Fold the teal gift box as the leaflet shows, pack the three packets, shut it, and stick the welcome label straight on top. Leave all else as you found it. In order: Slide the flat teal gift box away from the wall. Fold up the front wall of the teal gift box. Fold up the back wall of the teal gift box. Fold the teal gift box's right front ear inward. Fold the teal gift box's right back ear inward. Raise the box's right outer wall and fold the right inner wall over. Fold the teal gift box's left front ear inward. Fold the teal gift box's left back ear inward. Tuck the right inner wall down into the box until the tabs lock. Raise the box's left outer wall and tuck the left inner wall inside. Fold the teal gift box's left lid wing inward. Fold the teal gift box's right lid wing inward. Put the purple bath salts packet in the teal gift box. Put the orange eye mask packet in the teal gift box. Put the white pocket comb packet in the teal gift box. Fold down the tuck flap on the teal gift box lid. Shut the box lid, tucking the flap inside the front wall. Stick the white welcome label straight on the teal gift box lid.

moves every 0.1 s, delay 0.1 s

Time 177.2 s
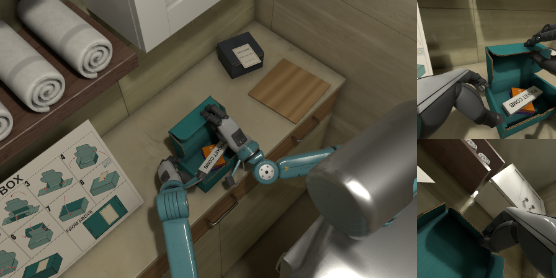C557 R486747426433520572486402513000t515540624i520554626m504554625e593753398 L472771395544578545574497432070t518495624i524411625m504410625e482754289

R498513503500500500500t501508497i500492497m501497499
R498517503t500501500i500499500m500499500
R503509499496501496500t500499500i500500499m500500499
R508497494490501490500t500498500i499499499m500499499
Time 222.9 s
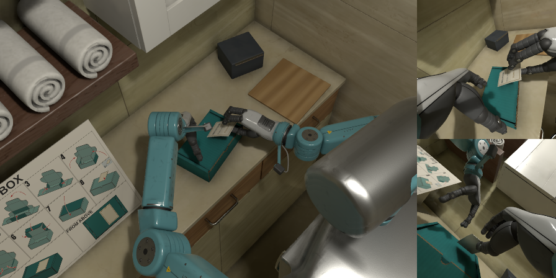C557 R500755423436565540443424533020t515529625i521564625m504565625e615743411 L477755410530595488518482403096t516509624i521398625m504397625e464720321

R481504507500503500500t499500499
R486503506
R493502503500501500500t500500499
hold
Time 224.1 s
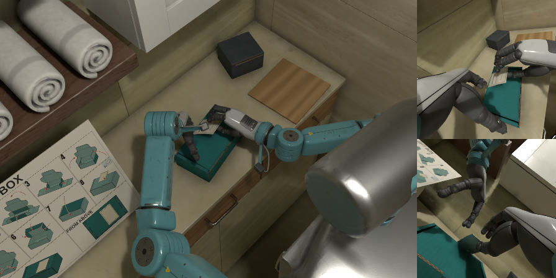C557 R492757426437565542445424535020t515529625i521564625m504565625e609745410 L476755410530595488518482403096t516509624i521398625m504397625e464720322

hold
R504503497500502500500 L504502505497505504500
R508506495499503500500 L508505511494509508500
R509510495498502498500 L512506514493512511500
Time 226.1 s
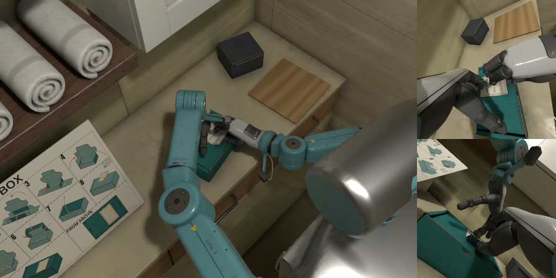C557 R497766423443572540441430540021t515529625i521564625m504565625e611747408 L484765419502595470498470405095t516509624i521398625m504400625e478707339

R500500500 L499507498m500496500
Rt500501499 L499509498
L500509497m500495500e501499501
L500508497m500493500e500497501
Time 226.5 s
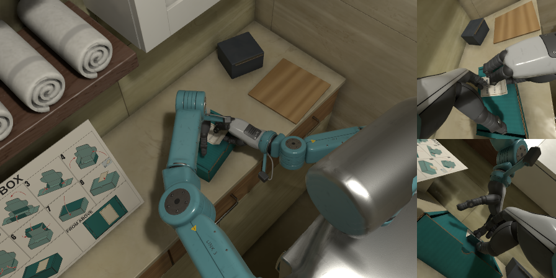C557 R497766423443572540441430540021t515529625i521564625m504565625e611747408 L484765419502596471498471404094t516509624i521398625m504400625e478707339

L499502497e500493502
L500495497497499498500m501492501e499491502
L505492497496494495500m501492501e500492502
L511492497495488491500m500497500
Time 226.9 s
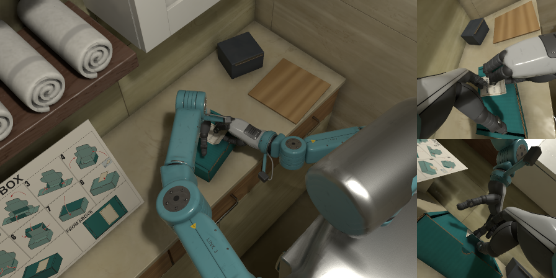C557 R497766423443572540441430540020t515530624i521564625m504565625e611747408 L484765419503595470499470405096t516509624i521398625m504396625e477704339

L514495496494485489500m500503500
L514497497495486489500m500505499
L511500497496488491500m500504500e499497501
L508502498496490493500
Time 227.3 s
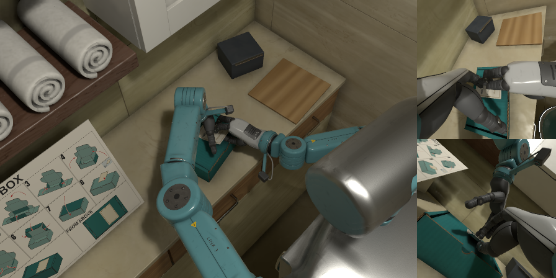C557 R497766423443572540441430540020t515530624i521564625m504565625e611747408 L491762418525591466513462408096t516509624i521398625m504397625e477703340

L503505499498494496500
L502508500
L500509499
L501511498
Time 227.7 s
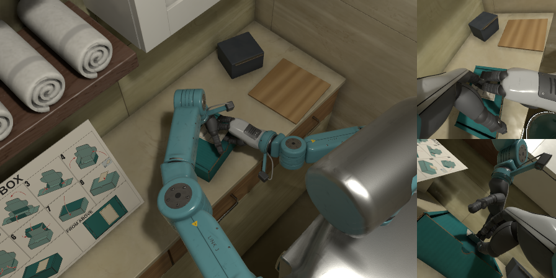C557 R497766423443572540441430540020t515530624i521564625m504565625e611747408 L492763417532589466518460410095t516509624i521398625m504399625e478704340

L501511498
L501511497m499496500
Lm499494501
Lm499492501
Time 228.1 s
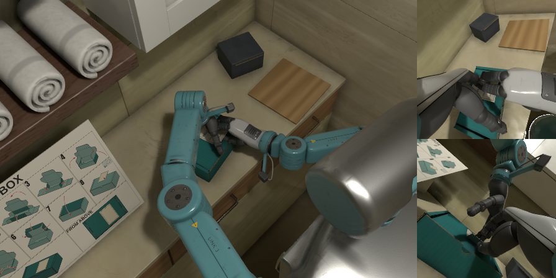C557 R497766423443572540441430540020t515530624i521564625m504565625e611747408 L492764418531590468518462409093t516509624i521398625m505402624e478704339

Lm499491501
Lm498490501
Lm498489501
R500500500 Lm498488501
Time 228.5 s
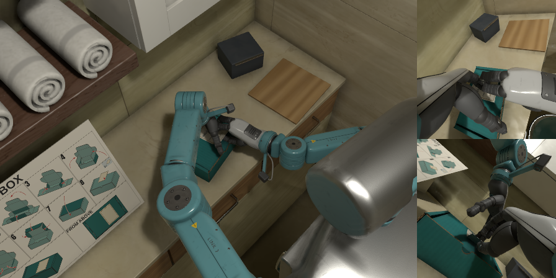C557 R497766423443572540441430540020t515530624i521564625m504565625e611747408 L492764418531590469518462409094t516509624i521398625m504402624e477704339

R502500499 Lm499487501
R505500498
R508500496 Lm499486501
R512499493 Lm499485500
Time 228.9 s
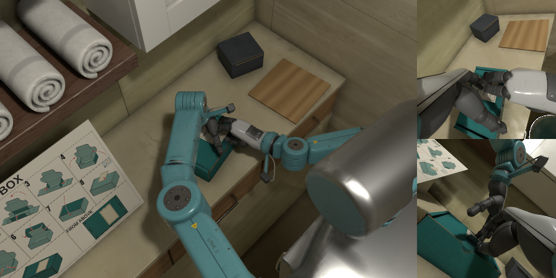C557 R499766422443572540441430540020t515530624i521564625m504565625e613747407 L492764418531590469518462409094t516509624i521398625m504402625e477704339

R516498491 Lm499484500
R521495491e519493502 Lm499483499
R526492493 Lm499482499
R526488498 L500507497m499481498
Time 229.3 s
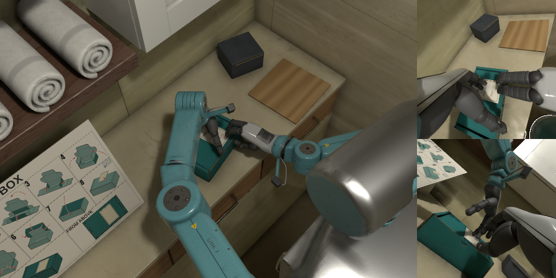C557 R506764418443572540441430540020t515530624i521564625m504565625e618745407 L492764418531590469518463409094t516509624i521398625m504402626e477704339

R523485505 L500500497
R517486508 L502496496m498481497
R511490507 L506497496
R505494503 L508501496m499492498
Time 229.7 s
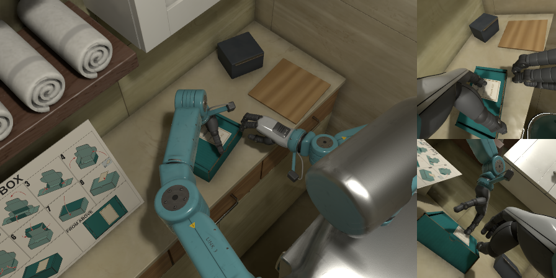C557 R515758420443572540441430540020t515530624i521564625m504565625e628739410 L493762417531589467518460410096t516509624i521398625m503387625e476704339

R502497501 L505507497m500498499
L502512498m501502501
L501515498m502505501
L501516497m502507502
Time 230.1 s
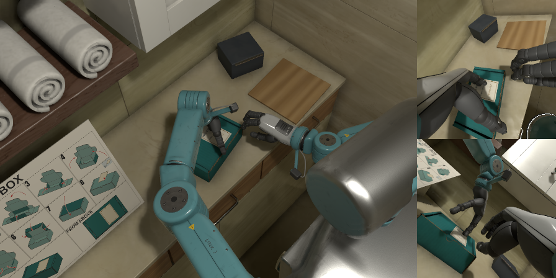C557 R516757420443572540441430540020t515530624i521564625m504565625e629738411 L494763417531590469518462409096t516509624i521398625m502386623e476704338

Lm502508502
L502509495m501508503
L503500494m501508503
L509495490m500510503
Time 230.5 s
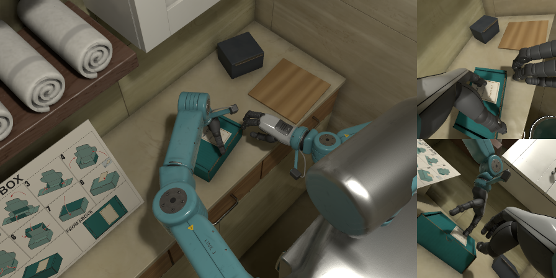C557 R516757420443572540441430540020t515530624i521564625m504565625e629738411 L494763418530590470519463409096t516509624i521398625m504390623e475705338

L517494486m500509502
R500500500 L518497487m499502500e492498495
L511506492e497500498
L504511497m500498499
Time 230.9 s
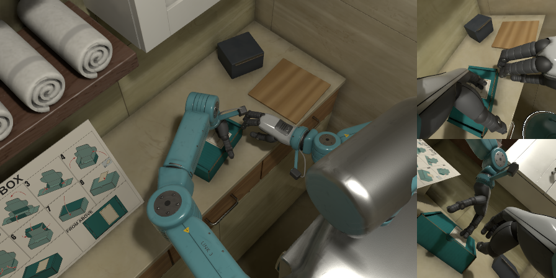C557 R516757420443572540441430540020t515530624i521564625m504565625e629738411 L500762412531589466518460410095t516509624i521398625m504400626e473704336

L501513499
L500511499m500498500
L501511498
L501510498m499494501
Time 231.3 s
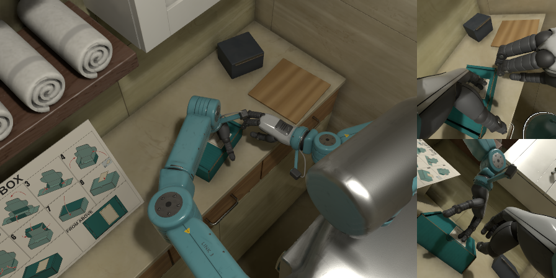C557 R516757420443572540441430540020t515530624i521564625m504565625e629738411 L500765413531589468518461410094t516509624i521398625m505402624e473705336

Lm499493501
Lm499491501
Lm499490501
Lm499488501
Lm499487501
Lm499486501
Lm499485500
R499501502 Lm499484500
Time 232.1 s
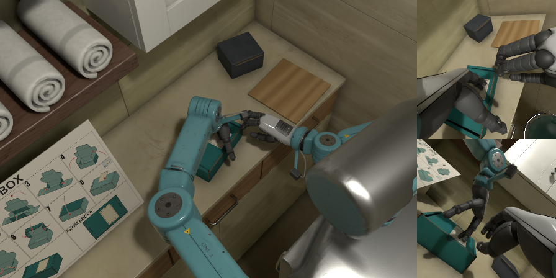C557 R516757420443572540441430540020t515530624i521564625m504565625e629738411 L500765413531590469518462409093t516509624i521398625m504403625e473705336

Lm499483499
Lm499482499
Lm499481499
hold
R500500501t500496500i500504500m500503500 L500509497m499480498
R502498501t500491500i500509500m500509500 L500501498m500479497
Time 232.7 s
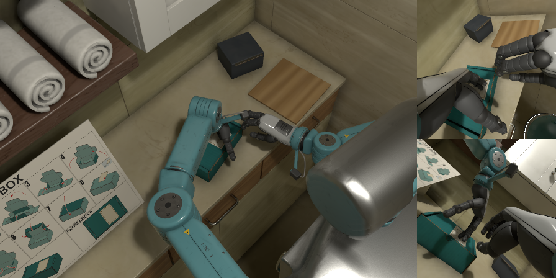C557 R516757420443572540441430540021t515529624i521565625m504565625e629738411 L500764413530590469518462409094t516509624i521398625m504402626e472705336

R505495500t500486500i500514500m500514500 L500491497m500479497
R506494498t500483500i500517500m500517500 L496477493500501499500m500481496
R506493497t500485500i500514500m500514500 L491467487504501499500m500497499
R506493496500500499500 L483468478507501499500m500512502
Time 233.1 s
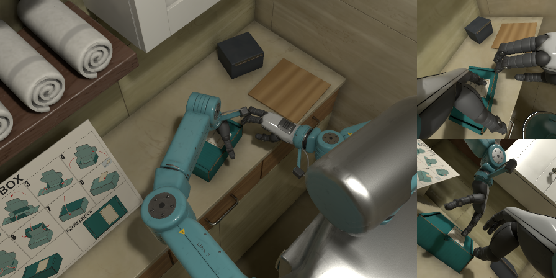C557 R518755420443572540441430541052t515514624i521581626m504581625e631736411 L500758411531590468517462409096t516509624i521398625m504381623e470704334

R506493497 L476478471508501500500m500515502e462493464
R505495498 L471487467508501500500m500512501e463496458
R503497499 L470493466507501500500
R502498499 L471496467506501499500
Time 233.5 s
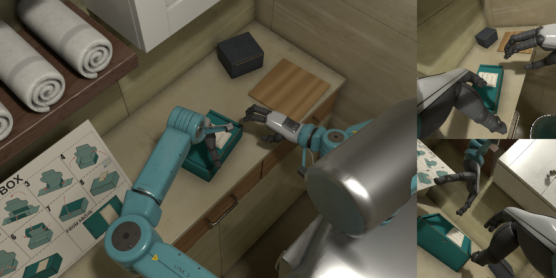C557 R520753419444572540440431540064t515507624i521586626m504586625e632734412 L489749399530593479516474405096t516509624i521398625m504396625e455700319

R502499499 L474497470506501499500
R501499500 L479498476505500500500
R501499500 L484499483503500500500
L492500491
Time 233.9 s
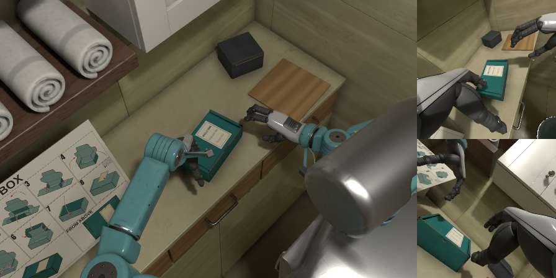C557 R521752418444572540440431540064t515507624i521586626m504586625e633734412 L479748387530595487516482403096t516509624i521398625m504397625e446702302

L498500497
L500500500500500500500
hold
hold
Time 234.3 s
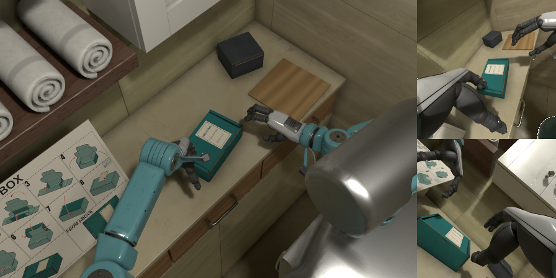C557 R521752418444572540440431540064t515507624i521586626m504586625e633734412 L478748386530595488516482403096t516509624i521398625m504397625e445702298

hold
hold
R500500499
hold
